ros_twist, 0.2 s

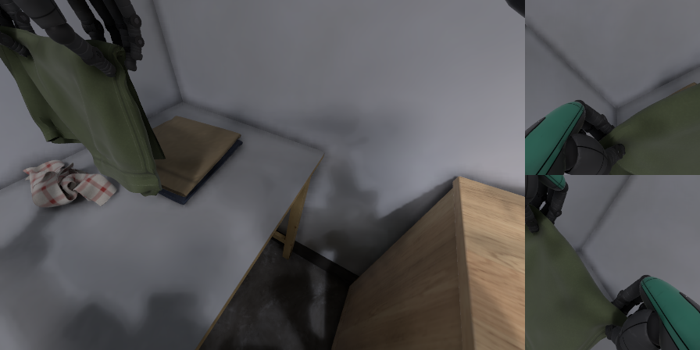R 512 205 299, 19 1 -98, 98 -3 19, 3, tips 11 42 122, 20 59 126, 4 61 126, -13 54 122, -28 53 109. L 600 394 299, 17 -6 -98, -93 32 -18, 0, tips 21 -44 122, 20 -62 126, 3 -56 124, -13 -51 122, -27 -54 109. Base. Head 0 27. Camera 228 0 380, 70 0 -71, 0 -100 0

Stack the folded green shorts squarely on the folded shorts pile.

right_twist: {linear: {x: 0.006, y: -0.007, z: -0.061}, angular: {x: 0.00, y: 0.00, z: 0.00}}
right_gripper: {position: 0.000}
right_thumb: {thumb_x: 0.000, thumb_y: 0.000, thumb_z: 0.000}
right_index: {index_x: 0.000, index_y: 0.000, index_z: 0.000}
right_middle: {middle_x: 0.000, middle_y: 0.000, middle_z: 0.000}
right_ring: {ring_x: 0.000, ring_y: 0.000, ring_z: 0.000}
right_little: {little_x: 0.000, little_y: 0.000, little_z: 0.000}
left_twist: {linear: {x: 0.013, y: -0.008, z: -0.064}, angular: {x: 0.00, y: 0.00, z: 0.00}}
left_gripper: {position: 0.000}
left_thumb: {thumb_x: 0.000, thumb_y: 0.000, thumb_z: 0.000}
left_index: {index_x: 0.000, index_y: 0.000, index_z: 0.000}
left_middle: {middle_x: 0.000, middle_y: 0.000, middle_z: 0.000}
left_ring: {ring_x: 0.000, ring_y: 0.000, ring_z: 0.000}
left_little: {little_x: 0.000, little_y: 0.000, little_z: 0.000}
cmd_vel: {linear: {x: 0.000, y: 0.000}, angular: {z: 0.00}}
head: {pan: 0.00, tilt: 0.00}
